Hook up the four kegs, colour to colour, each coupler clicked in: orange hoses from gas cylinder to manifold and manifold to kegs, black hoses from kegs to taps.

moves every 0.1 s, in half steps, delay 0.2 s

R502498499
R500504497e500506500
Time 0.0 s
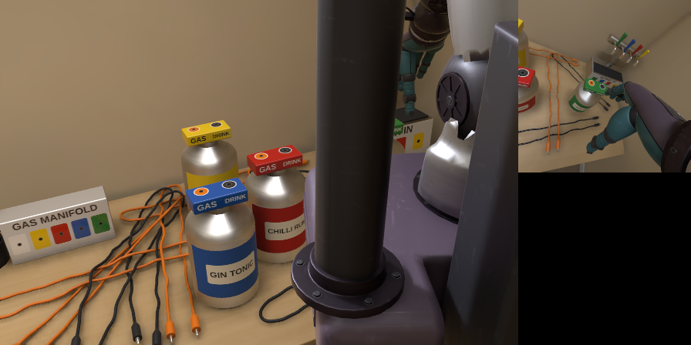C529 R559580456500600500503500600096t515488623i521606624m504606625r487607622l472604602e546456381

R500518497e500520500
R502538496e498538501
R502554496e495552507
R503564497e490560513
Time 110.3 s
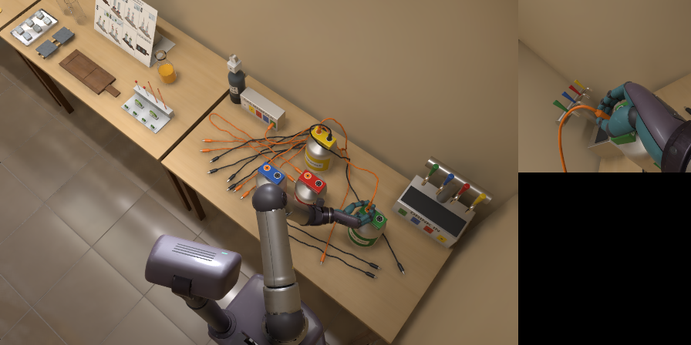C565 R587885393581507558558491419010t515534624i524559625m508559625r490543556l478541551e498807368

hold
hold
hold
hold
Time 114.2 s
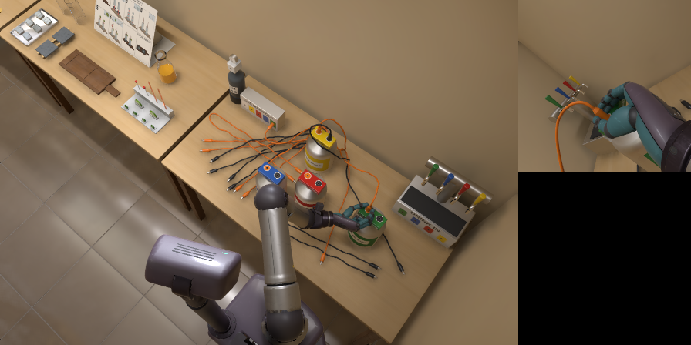C565 R587893393581506558558492419016t523532623i524564625m507562625r490543556l478541551e499815371

R451442449497492505500t495498501m499502500r500498506l501498505
R450420435490482512500t494498501r500499504l500499504
R464402432482466520500r500498506l500499503
R482400430475454528500r500498504l500501503
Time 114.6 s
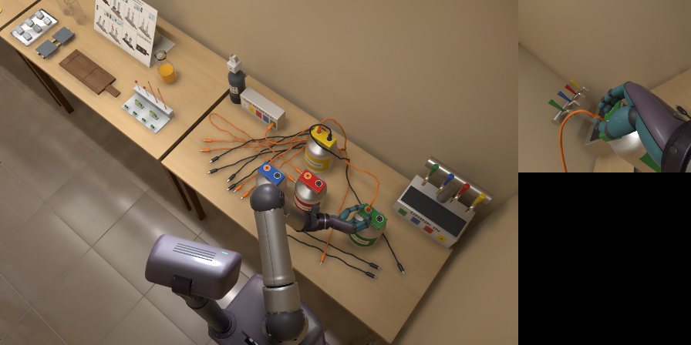C565 R582887388580508560560492421021t519529624i524565626m507565625r490542560l479539554e496809369

R499412435468444531500t499500500
R510426439461440530500t499500500r500500502l500501503
R517446443459438527500
R520460449456436525500
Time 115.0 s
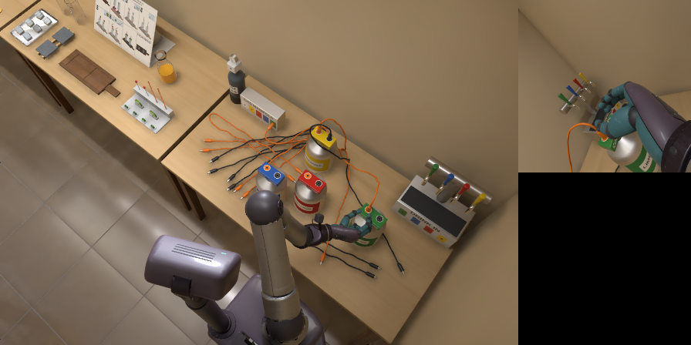C565 R578872379560528575580492440022t516528624i524565626m506565625r490540565l478540557e495784353

R523476454453436520500l501499501
R524486458452436516500
R527500462453436510500
R529510463452436506500
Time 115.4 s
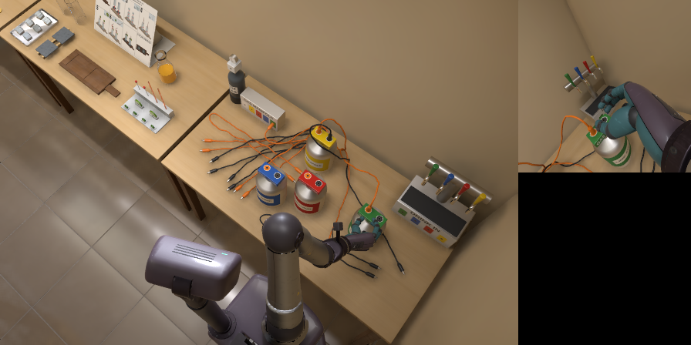C565 R580867372526553580596494473022t515528624i524565626m506565625r490540566l478540559e506764330

R532524465451436502500
R532536465448436496500e556500484
R532552465449436492500e559514517
R530568467449436488500
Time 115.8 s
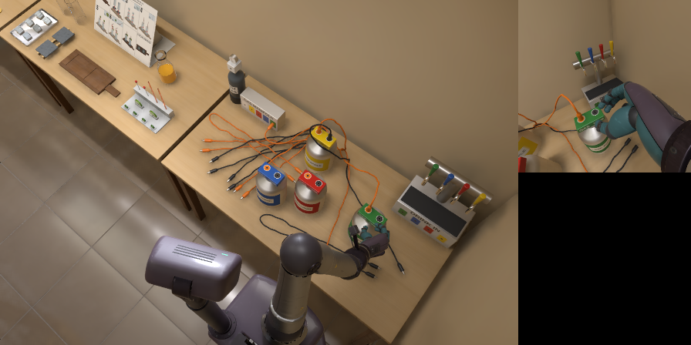C565 R584870366497574568599495509022t515528624i524565626m506565625r490540566l479539559e516758316

R529584472452436485500
R525594474454438483500
R521608475459440480500
R520618478463442477500
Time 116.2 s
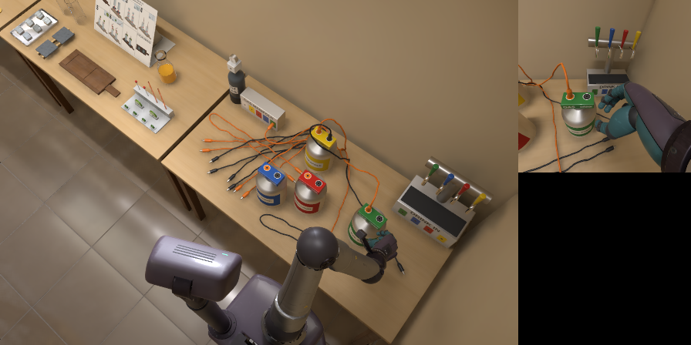C565 R588882360483590541589496545022t515528624i524565626m506565625r490540566l479539559e526762320

R518630480466446474500
R517638482470448473500e565612607
R513644483474452473500e561628606
R511650485478458474500e553640599
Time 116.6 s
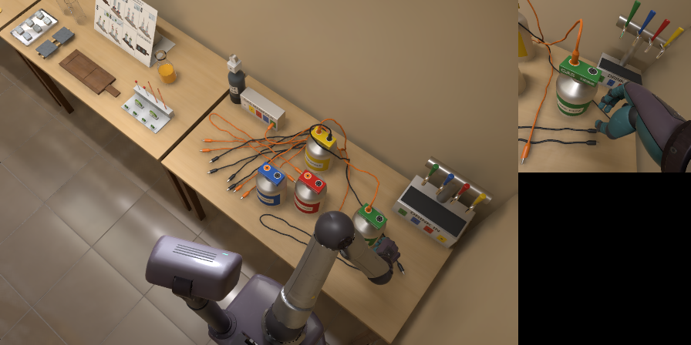C565 R592901356486598515570499571022t515528624i524565626m506565625r490540566l479539559e539773334

R510642488483468479500e547640582
R508630490489478484500e541630563
R505606493494486491500e534608544
R503582495
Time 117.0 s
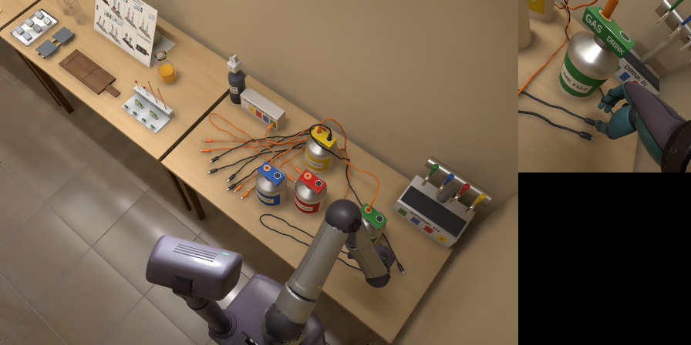C565 R594925354497600501552501585022t515528624i524565626m506565625r490540566l479539559e548794350

R503552495
R502526498
hold
hold
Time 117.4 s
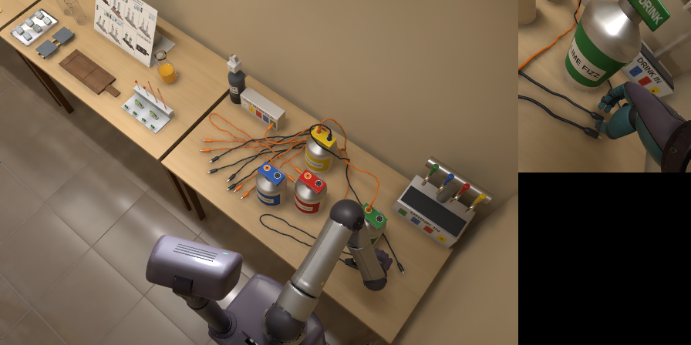C565 R595938353500600499548501588022t515528624i524565626m506565625r490540566l479539559e553809356

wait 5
R498498500
hold
hold
R500498498
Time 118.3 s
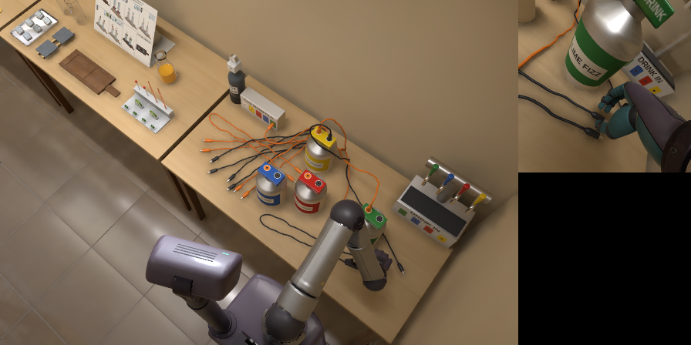C565 R595939353500600499548501588022t515528624i524565626m506565625r490540566l479539559e553811356

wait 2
R506506499
R510516500502498498500
R515526503
R517532503502496498500
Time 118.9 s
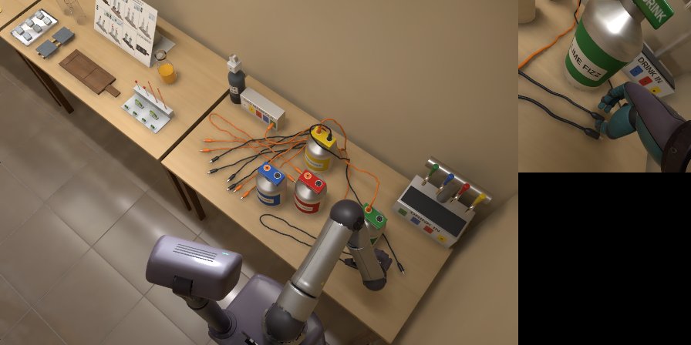C565 R595939353500600499548501588022t515528624i524565626m506565625r490540566l479539559e553810356

R515536503502496498500
R510536500
R506534499
R502530498
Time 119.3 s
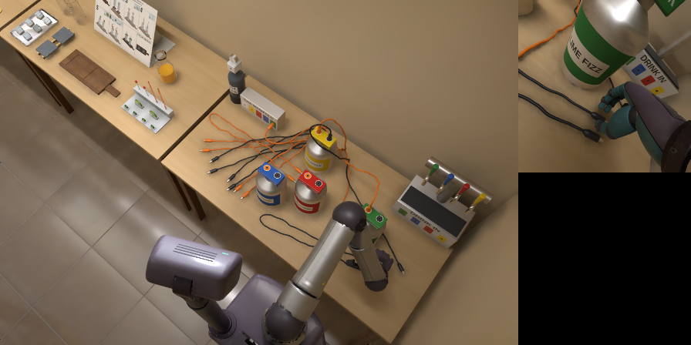C565 R598943354501600500547500588022t515528624i524565626m506565625r490540566l479539559e556816357

R500526498
R500520498
hold
R500506500
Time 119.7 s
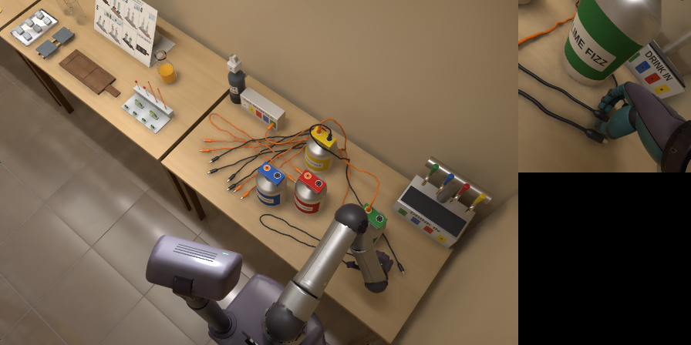C565 R599949354502600500546499589022t515528624i524565626m506565625r490540566l479539559e558821357

hold
hold
R500502498t500505500i500495500m500495500
R500500498
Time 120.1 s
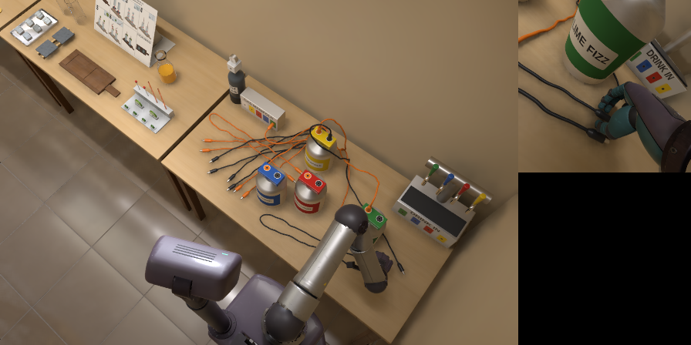C565 R599950354501600500546500589022t515528624i524565625m506565625r490540566l479539559e558821357

Ri500494500m500495500
Rt500506500i500494500m500495500
Rt500506500i500494500m500495500
Rt500501500i500499500m500495500
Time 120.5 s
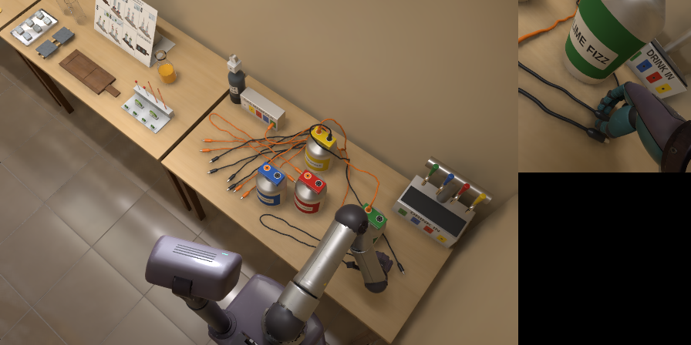C565 R599950354501600499546500589016t515530625i524561626m506561625r490540566l479539559e558821357

Rt500509497i499496498m500497498
Rt501520493i498491496m499493496r500500498l500500498
Rt503531487i497486494m499489493r500500497
Rt503532486i497486494m499488493l501500497
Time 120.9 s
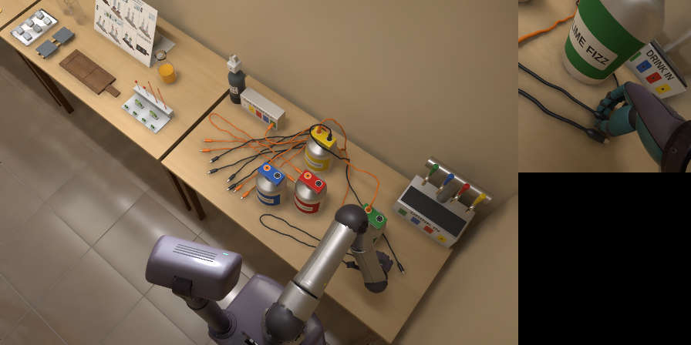C565 R599949354501600500546500589012t515530625i524558626m507557625r490540566l479539559e558821357

Ri497485494m499487493r500500497
Rt504530487r500500497l501501498
Rl500500498
Rr500500497l500500498
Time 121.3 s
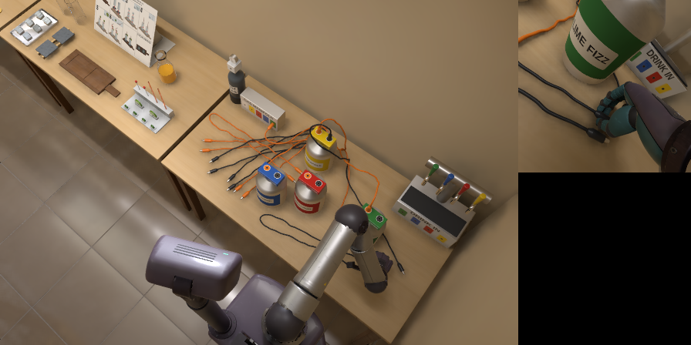C565 R599950354502600500546500589010t515533624i524558625m506558625r490540562l479539556e558821357

R498486500l500500498e491492504
R498460500
R498424502r500501497l500501498
R498390502500504502500
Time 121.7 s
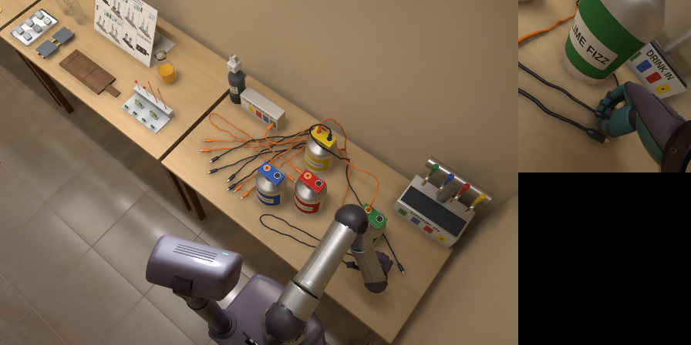C565 R599948354502600500546499589010t515533624i525558625m506558625r490540559l479540554e557820357

R501364506503510505500e461372467
R502350508509522513500t503526489i496486494m499488494r500501499l500501499e457358450
R500344512514534520500t503528489i496485494m499487494l500501499e453356432
R501346514519542525500t504530488i496484494r500501499e453360418
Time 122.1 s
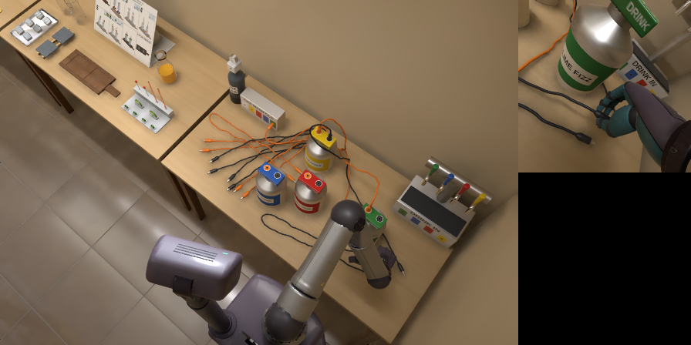C565 R599928355499600502551499586010t515533624i524558626m506558625r490541557l478541552e551801353

R501352516522550528500r499501499e451372412
R501362516526554529500i497483493r499502499e451388412
R499372516530558528500
R500384518536562527500
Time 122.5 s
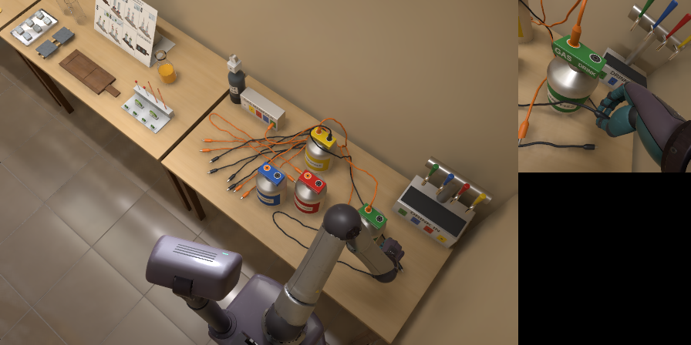C565 R598907358489599513568498573010t515533624i523559626m505558625r490542556l478542551e545784343

R498394519540564525500
R496406521543566522500
R494416522544566517500
R492428522546566513500t503529488
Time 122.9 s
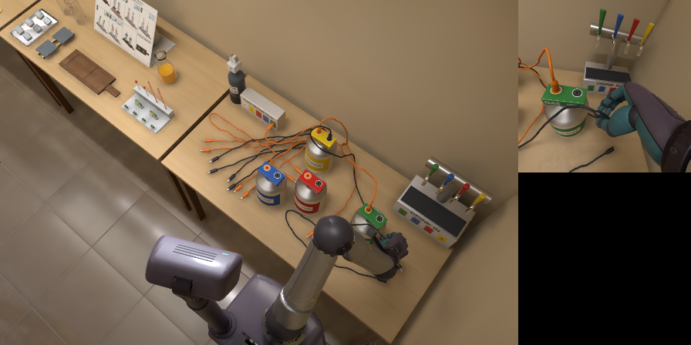C565 R598888362483591537589498545010t515533624i522558626m505557625r489543556l478542551e537770330

R490438522547566509500e438482496
R490448522548566504500e432494518
R489456525549566500500e429506541
R489464525548568494500
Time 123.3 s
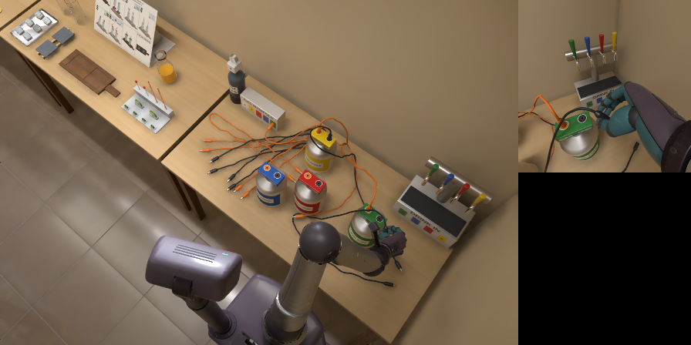C565 R597875368499575566600498504010t515533624i522558626m505558625r489543556l478542551e525763325

R489474525547570490500
R489482525546570486500
R489490525545570481500
R489496527544570475500
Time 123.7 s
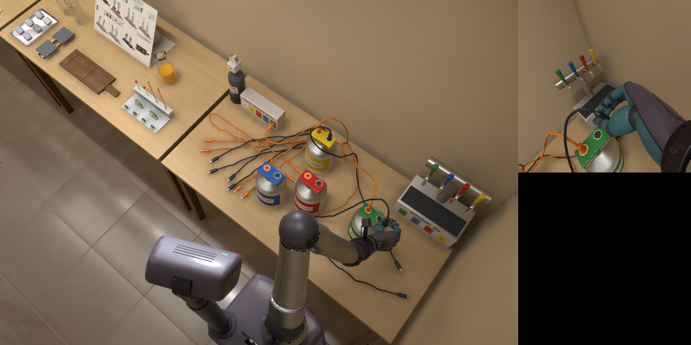C565 R597870373525558577596498471010t515533624i522558626m505558625r489543556l478542551e516765332

R488506531541568471500
R488514531540568467500
R488528533537568464500
R488542531533570463500
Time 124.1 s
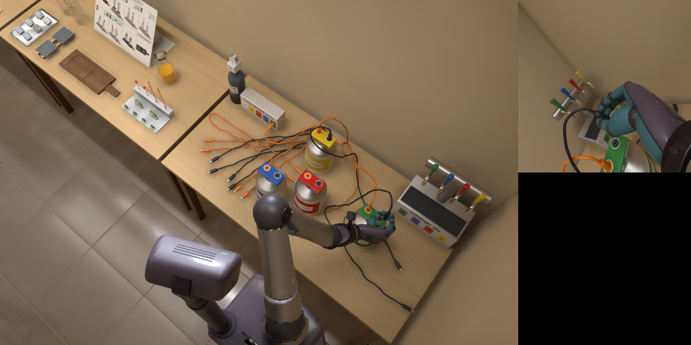C565 R597868378560534572578497437010t514533624i522558626m505558625r489543556l478542551e500778348

R490560529527566464500
R492574522520558469500
R495578513514544477500
R497574507t503529488
